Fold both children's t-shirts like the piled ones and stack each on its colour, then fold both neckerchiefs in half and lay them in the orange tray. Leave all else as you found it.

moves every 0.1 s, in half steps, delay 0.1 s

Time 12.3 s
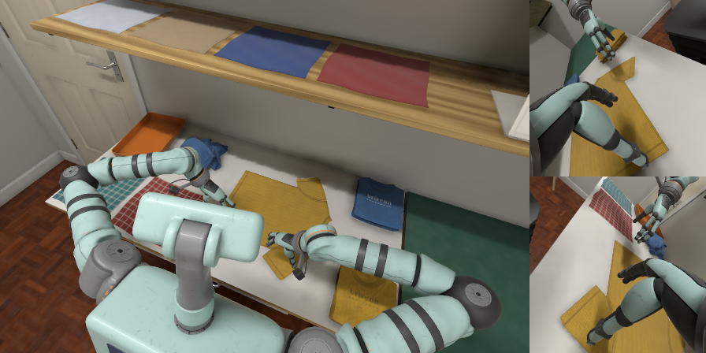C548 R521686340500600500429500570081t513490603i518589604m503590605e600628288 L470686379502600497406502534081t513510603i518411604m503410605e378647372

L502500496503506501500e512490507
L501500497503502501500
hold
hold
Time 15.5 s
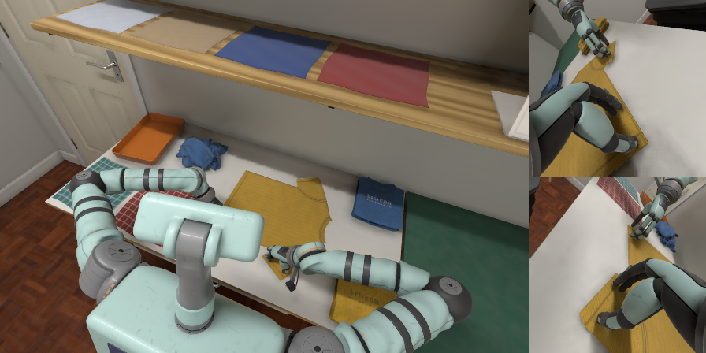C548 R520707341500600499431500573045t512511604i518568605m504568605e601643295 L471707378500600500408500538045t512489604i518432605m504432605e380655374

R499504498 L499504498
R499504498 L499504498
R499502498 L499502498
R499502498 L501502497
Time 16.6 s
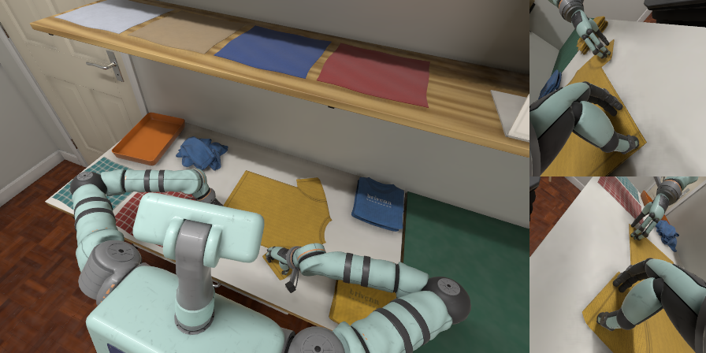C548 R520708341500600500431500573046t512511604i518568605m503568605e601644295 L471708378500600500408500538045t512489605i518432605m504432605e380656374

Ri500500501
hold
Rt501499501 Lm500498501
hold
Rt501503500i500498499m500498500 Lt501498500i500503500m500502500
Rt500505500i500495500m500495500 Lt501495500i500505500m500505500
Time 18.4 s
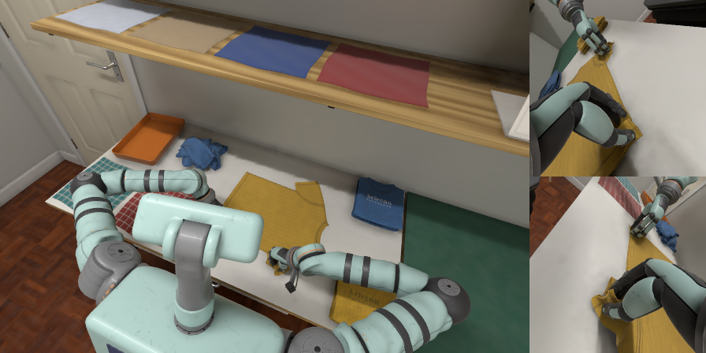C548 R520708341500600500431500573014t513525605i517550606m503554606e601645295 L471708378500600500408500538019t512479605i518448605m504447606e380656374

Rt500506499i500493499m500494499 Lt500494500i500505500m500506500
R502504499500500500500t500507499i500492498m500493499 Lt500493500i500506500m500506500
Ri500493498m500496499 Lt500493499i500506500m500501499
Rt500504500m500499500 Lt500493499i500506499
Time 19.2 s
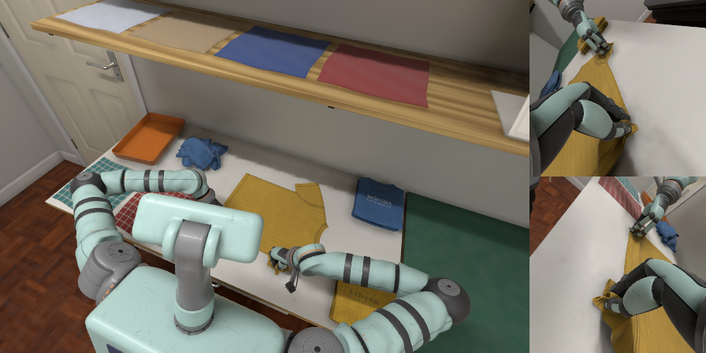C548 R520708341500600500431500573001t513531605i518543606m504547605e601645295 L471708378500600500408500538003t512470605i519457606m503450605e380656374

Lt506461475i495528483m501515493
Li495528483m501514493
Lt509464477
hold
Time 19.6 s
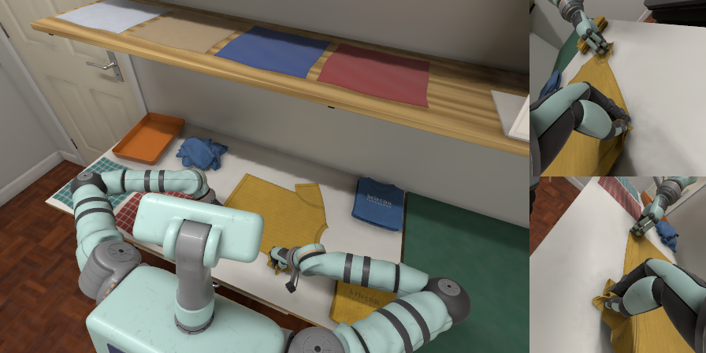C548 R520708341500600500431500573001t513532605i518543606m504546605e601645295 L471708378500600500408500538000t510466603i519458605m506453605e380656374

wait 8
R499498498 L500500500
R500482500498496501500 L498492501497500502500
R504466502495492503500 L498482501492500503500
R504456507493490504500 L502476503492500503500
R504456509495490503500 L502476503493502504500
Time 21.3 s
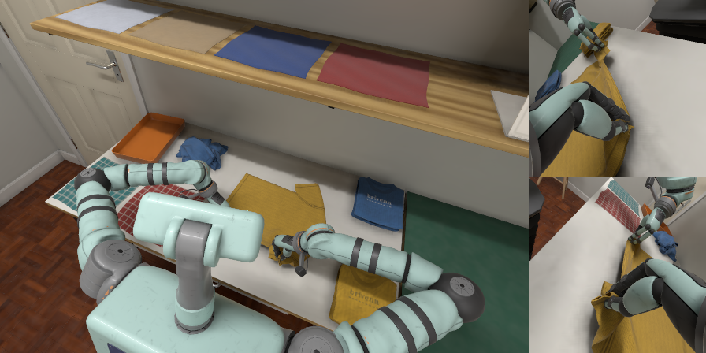C548 R521696345495600494424501565001t513532605i518543606m504546605e600634293 L472703380497600491408500539000t510465603i518458605m506453605e383654376

R512468526495492503500 L505484511492500503500
R512470530494492506500 L506484513492502503500
R514474532494490506500 L506484513492502503500
R515476533495490503500 L509486513493500504500
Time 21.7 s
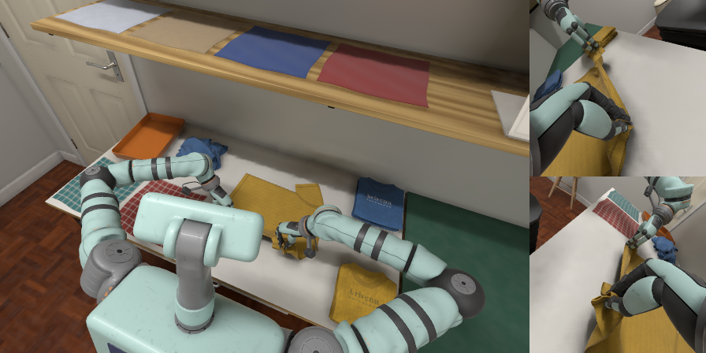C548 R524689351492599489420500560000t514532605i518543606m504546605e599632294 L473699383494599485408501540000t510466603i518458605m506453605e387653378

R516480535495490503500 L508488516493500504500
R516482535494490506500 L506490517492500503500
R517488537494492506500e489508527 L507492514492500503500
R518492538495492503500 L507494514494502502500
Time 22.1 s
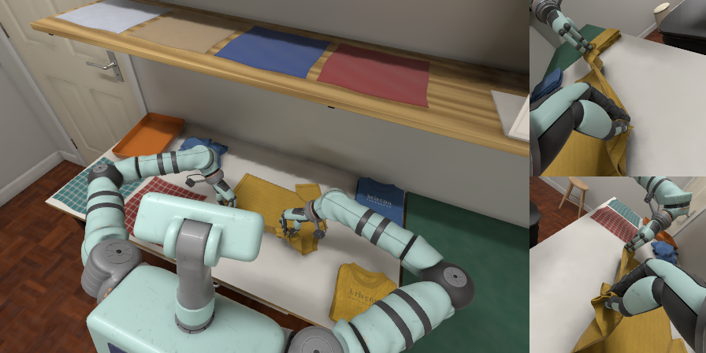C548 R527685359490598484415500553000t514532605i518543606m504546605e598634299 L475697387492597479408501540000t510466603i518458605m506453605e391653380

R516494540497490502500 L508494516494502502500
R515498538496490505500 L508496516493500504500
R517502537495492503500 L508498516493500504500
R516506535495492503500 L507500514492500503500
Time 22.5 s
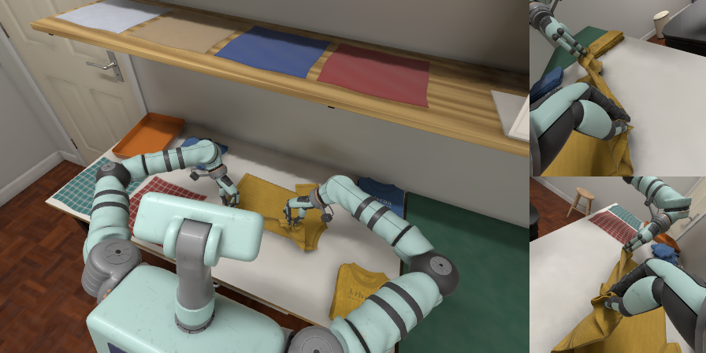C548 R531684368487597479411499546000t514532605i518543606m504546605e595637306 L477696390489596473409501541000t510466603i518458605m506453605e396654382

R509502521 L503500508
R502498503
hold
hold
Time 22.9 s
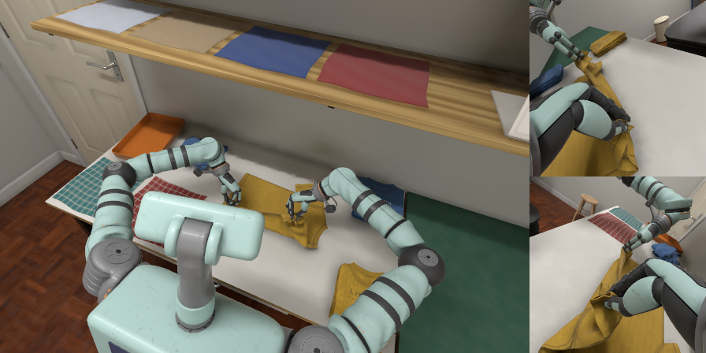C548 R533685374487596476410498543000t514532605i518543606m504546605e592639310 L478697393488595470409502541000t509466603i518458605m506453605e399654383

hold
hold
hold
hold
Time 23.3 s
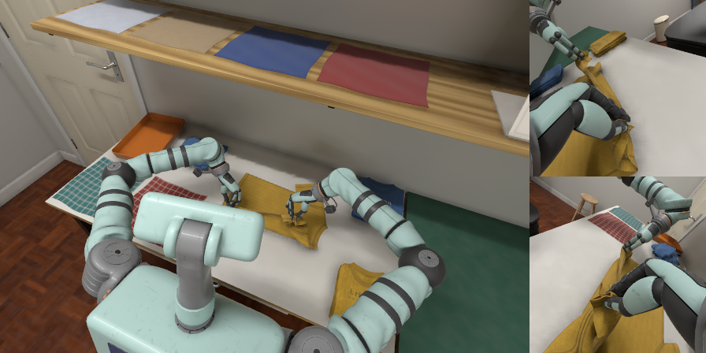C548 R533685373487596476410498543000t514532605i518543606m504546605e592639310 L478697393488595470409502541000t509466603i518458605m506453605e399654383

R506504513498496501500 L503498505497502502500
R512512530496492505500e477536534 L506502513495502503500
R515518533494490506500e473548539 L507506514492500503500
R515522531495490503500e469546537 L506508513492500503500
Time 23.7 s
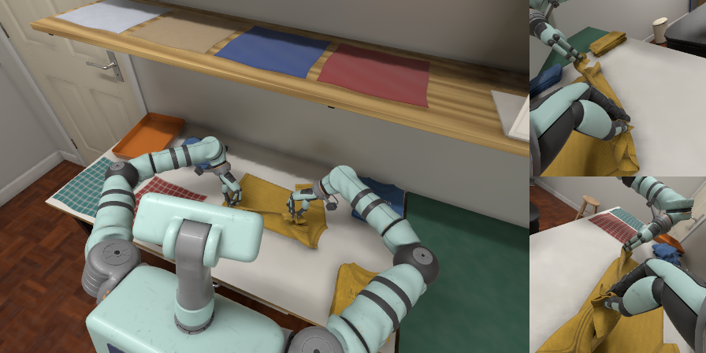C548 R534686377486596474409497541000t514532605i518543606m504546605e590642313 L478697394487594468409501542000t509466603i518458605m506453605e401655383

R513524527495490503500e466544536 L505508511493500504500
R508524523495492503500e462542537 L505508508492500503500
R508528519495492503500e461542532 L503510508492500503500
R508530516496490505500e459538532 L503510508493502504500
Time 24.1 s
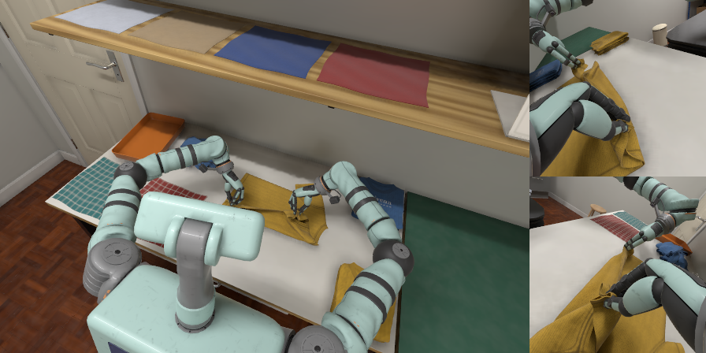C548 R537692383485594468406496534000t514532605i518543606m504546605e583652321 L480700397485591462409502541000t509466603i518458605m506454605e406656384

R507534514496490505500e456536531 L503514505493502504500
R505534511497492502500e453532531 L502514503494500502500e526524500
R502536506497492502500e451530527 L501514502494500502500e525528498
R501532502495490503500e451526527 L500514500493500504500e526522500
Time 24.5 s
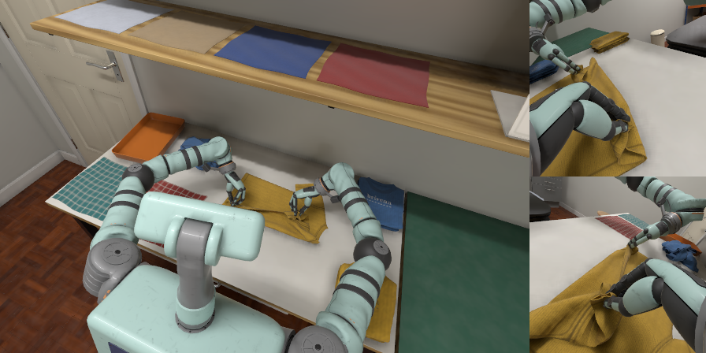C548 R539700387484592464404494527000t514532605i518543606m504546605e575660326 L481703399482588456409503542000t509466603i518458605m506454605e411659385

R501520497e465516520 L499510498
R499504498e482504509
hold
hold
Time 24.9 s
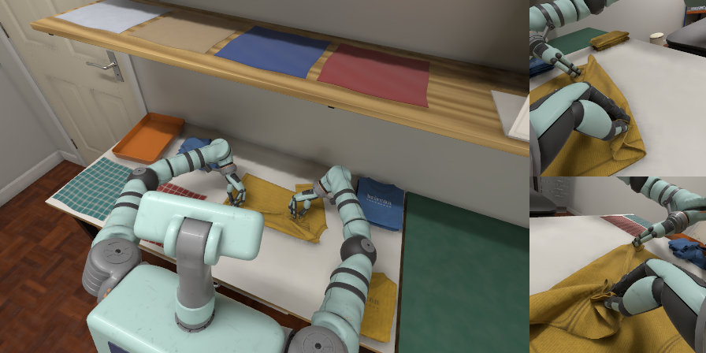C548 R539705388484591461403492523000t514532605i518543606m504546605e569663329 L481705399481586454409502542000t509466603i518459605m506454605e413662385

L501496497
hold
hold
R498496494
hold
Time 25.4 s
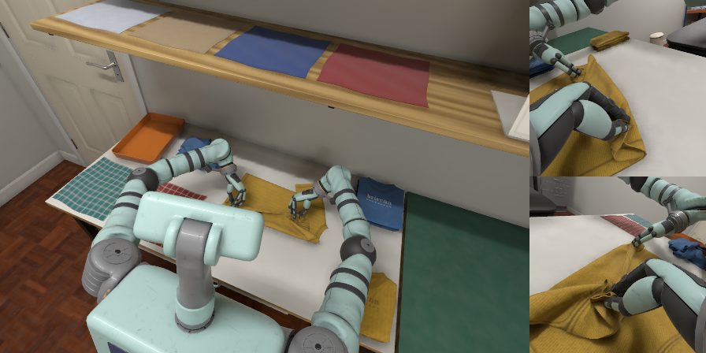C548 R539705388484591461403493523000t514532605i518543606m504546605e569663330 L481705399481587454409502542000t509466603i518459605m506454605e413662385

hold
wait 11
R498496494
R497494488494502502500 L497494495495498503500
R496490483487504502500 L495492489493496507500
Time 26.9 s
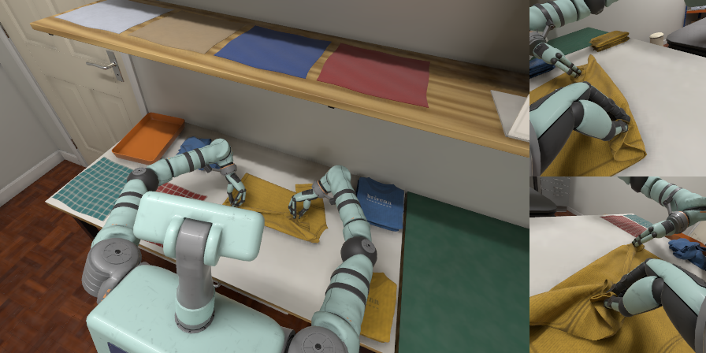C548 R539705388484591461403493523000t514532605i518543606m504546605e570664329 L481705399481587454409502542000t509466603i518459605m506454605e413662385

R495488482485506503500 L494492487491494508500e504508499
R494488480485506503500e497512499 L493492490491492508500e503514498
R494490480485506503500e496516498 L493492490491492508500e503516498
R494490480485506503500e497510499 L493492490492494510500e505516497
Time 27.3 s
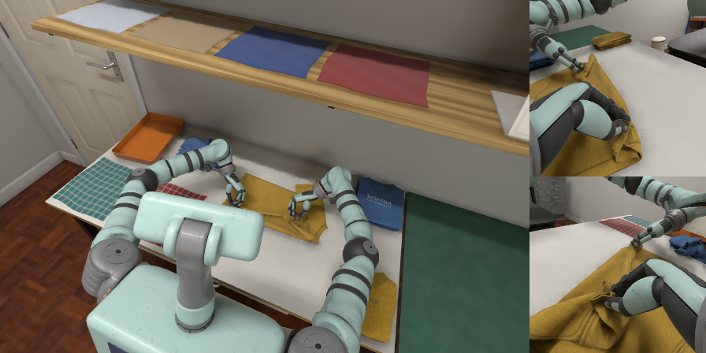C548 R538703384481586452404494528000t514532605i518543606m504546605e571665328 L480704397478582447407500538000t509466603i518459605m506454605e413663384

R494488480485506503500e497506499 L494492487492494510500e505516497
R494490480485506503500e497508499 L494492487491494508500e505516497
R494498480483506504500e491516501 L495496489491494508500e505516497
R494504480481506503500e485524503 L495502489492494510500e508516497
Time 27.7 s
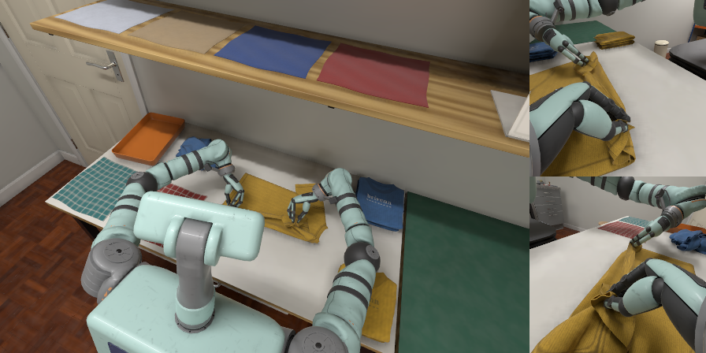C548 R536701380476578443406496534000t514532605i518543606m504546605e572668326 L478703395475576440406495533000t509466603i518459605m506453605e412667383

R493508478478506503500e482528502 L492506488492494510500e507516496
R495506477478506503500e481530500 L493506490490494511500e507516496
R493506478478506503500e481532500 L495506489490494511500e508516497
R494506480479506501500e478532500 L495506489492494510500e507516496
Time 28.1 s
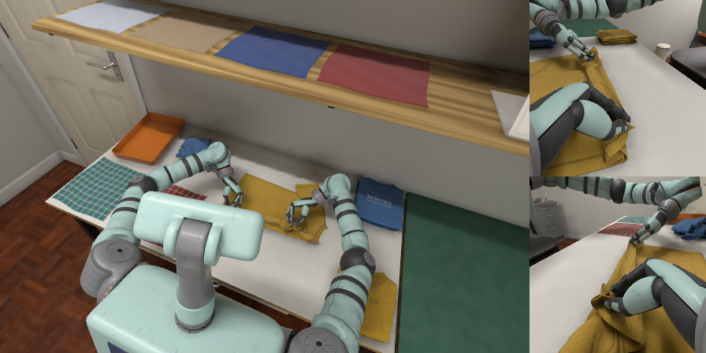C548 R535703376471567432408500539000t514532605i518543606m504546605e569675325 L477704393472570434405490529000t509466603i518459605m506453605e412670383

R496502486e482520502 Le506510498
R499498491496500501500
hold
hold
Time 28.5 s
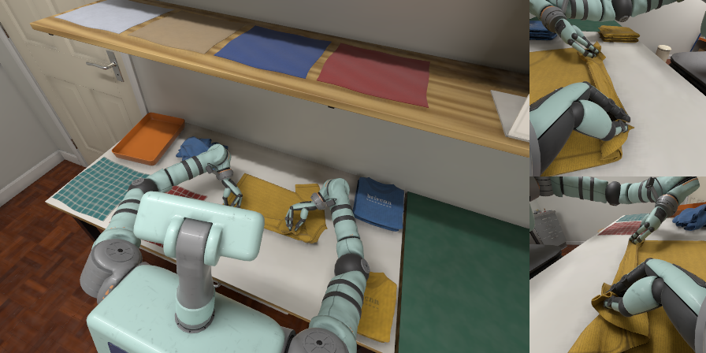C548 R534704374470561427409503540000t514532605i518543606m504546605e568678325 L476705392472567431405487527000t509466603i518459605m506453605e412672382

hold
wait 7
R494488483501502497500 L496494491
R488478470501504494500 L495490484
R487474465503504493500 L495488484
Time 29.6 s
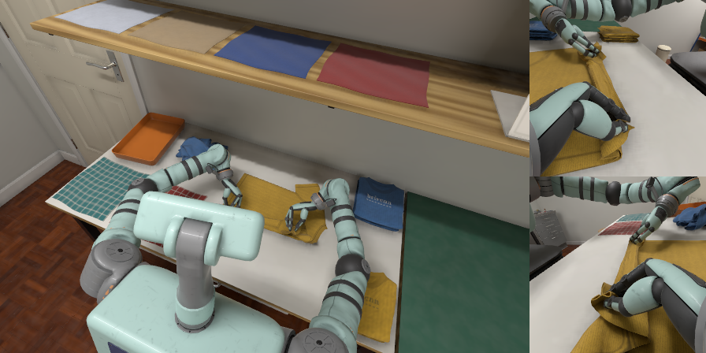C548 R534703372470562427409504541000t514532605i518543606m504546605e570679323 L476705391472567431405487527000t509466603i518459605m506453605e411672382

R487474465501504494500 L495490484
R485476467501506494500 L493490486
R485476467501506494500 L494490487
R485474467500504493500 L496490486
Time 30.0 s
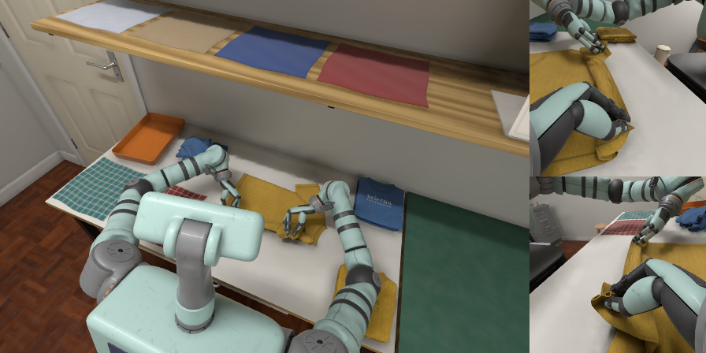C548 R531698366471565430411507544000t514532605i518543606m504546605e576682316 L475703388472567432405487527000t509466603i518459605m506453605e408671382

R485474467500504493500 L495490484
R485474467499506496500 L493490486
R487478465499504496500 L494492487
R486488464501502497500e506512484 L495494484
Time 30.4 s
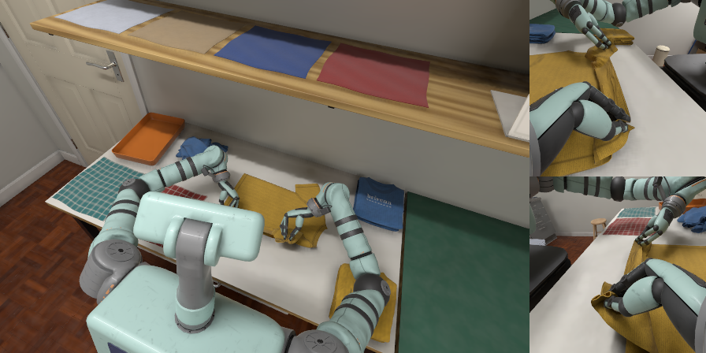C548 R527693358471567431413512548000t514532605i518543606m504546605e581683310 L474701385472567432405487527000t509466603i518459605m506453605e404671381

R483496463e502520482 L495498484
R485502462e504520481 L492500484
R485504462e504518481 L492500484
R486506461e503518479 L496502483
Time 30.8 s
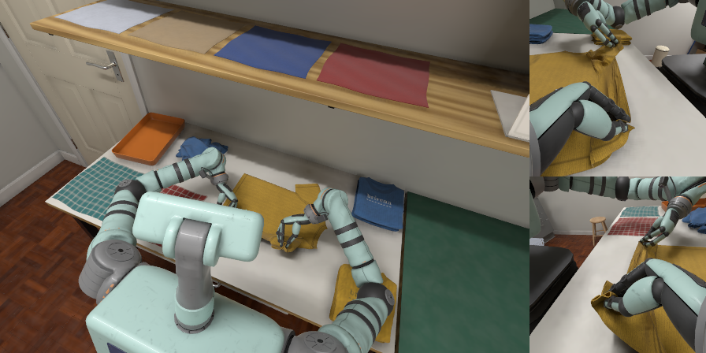C548 R524692351472568432414513549000t514532605i518543606m504546605e582686307 L472701383472567432405488527000t509466603i518459605m506453605e402671380

R506498498500500500500 L506496498
L506494506
hold
hold
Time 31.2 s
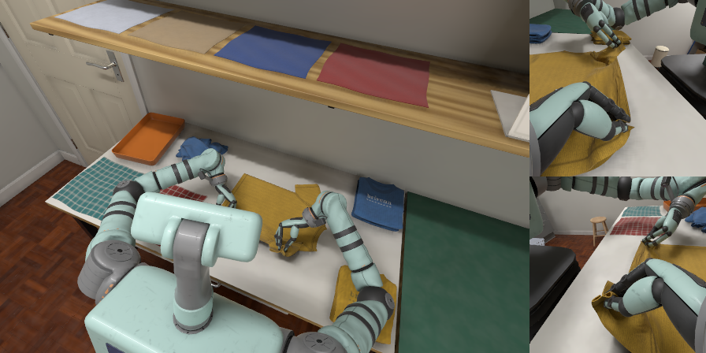C548 R523693349472567432414513549000t514532605i518543606m504546605e583687306 L472702382472567431405488527000t509466603i518459605m506453605e402672380

hold
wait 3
Re517474501
Re535444499
R501496497e538432499
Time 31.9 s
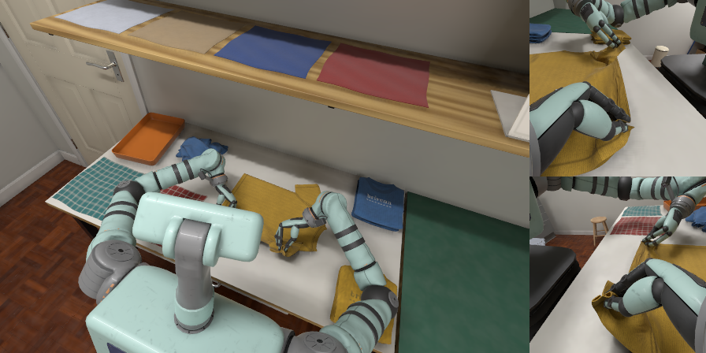C548 R523693349472567432413513548000t514532605i518543606m504546605e584685306 L472702382472567431405487527000t509466603i518459605m506453605e402672380

Re533428503
Re527426504
Re520426506
Re513442506
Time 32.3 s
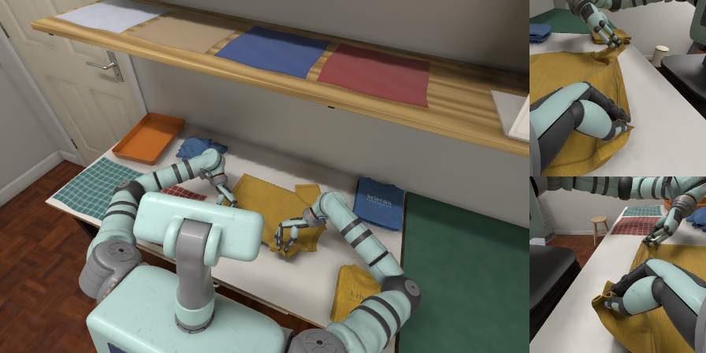C548 R523693349472567431413513548000t514532605i518543606m504546605e593665306 L472702382472567431405487527000t509466603i518459605m506453605e402672380

hold
hold
hold
R496498486511502495500 L498496494506500498500
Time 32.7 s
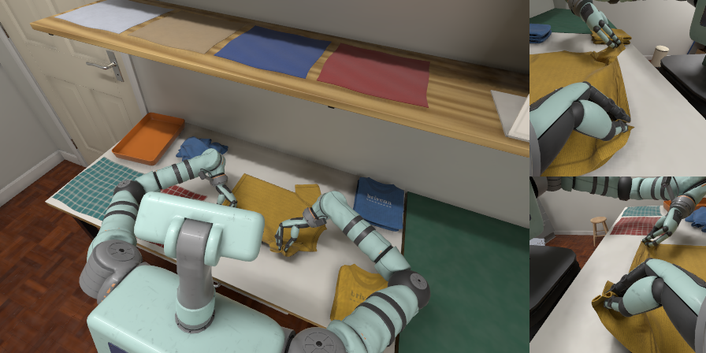C548 R523693349472567432414513549000t514532605i518543606m504546605e594662306 L472702382472567431405487527000t509466603i518459605m506453605e402672380

R492500477521504489500 L496498491509500496500
R490500473523504487500 L495498489511500495500
R487498473522504486500 L495498489512500497500
R488498474522506486500 L496498491512500497500
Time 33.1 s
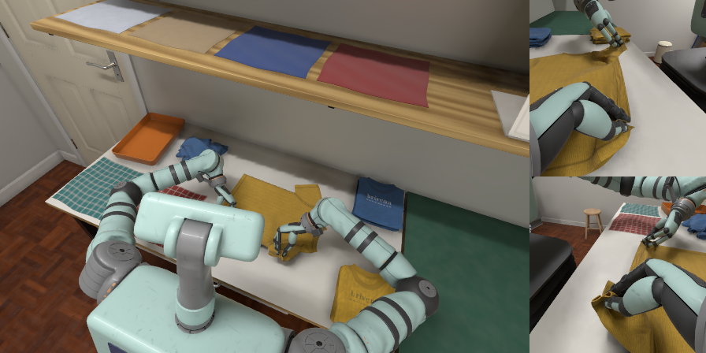C548 R521694345476579443416512553000t513532605i518543606m504546605e596661302 L472702380474573437404488526000t509466603i518459605m506453605e399672379

R489500476521506489500 L496498491509500496500
R495500484513502494500m500486492
R498498494503500498500 L499498498502500499500
R501498497
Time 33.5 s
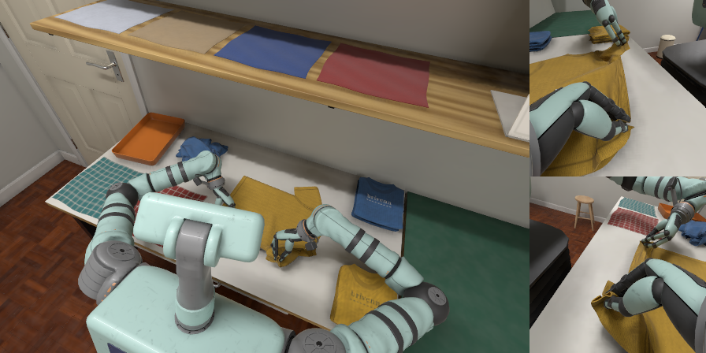C548 R520694342480587454418511557000t513532605i518543606m504546605e599659297 L471702379475577441404489526000t509466603i518459605m506453605e397672378

hold
hold
L499496496
hold
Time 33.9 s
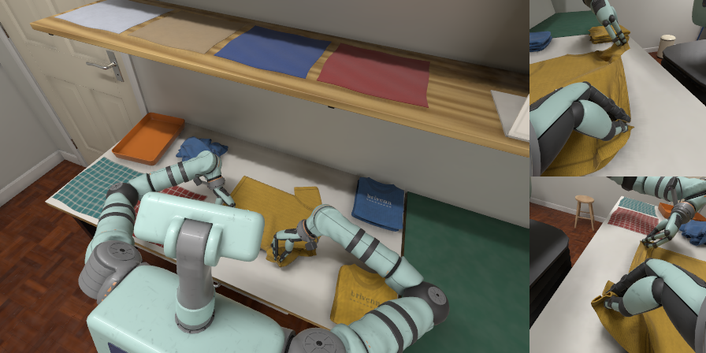C548 R520694342480586454418512556000t513532605i518543606m504546605e599659297 L471702379475577441404489526000t509466603i518459605m506453605e397673378

hold
hold
R507498510497498502500 L501498504498498501500
R514498525494496506500 L501498509495498503500
R515500531494494506500 L501500509493500504500
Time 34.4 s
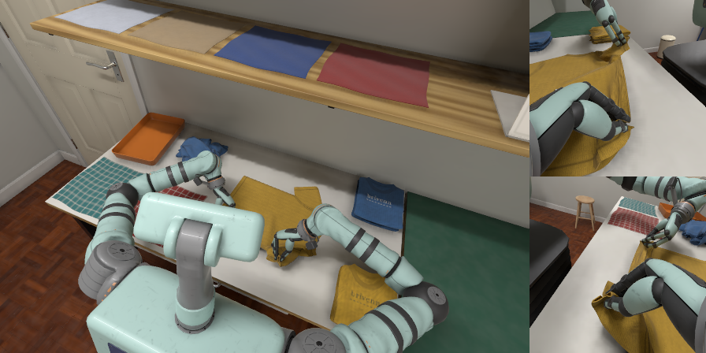C548 R520694343480586453418512556000t513532605i518543606m504546605e599659298 L472702380475576440404489525000t509466603i518459605m506453605e397673378

R514500529494494506500 L503500508495500503500
R514498529494494506500 L503498508494500502500
R516498528494494506500 L503498508494500502500
R516500528494496506500 L501498509495500503500
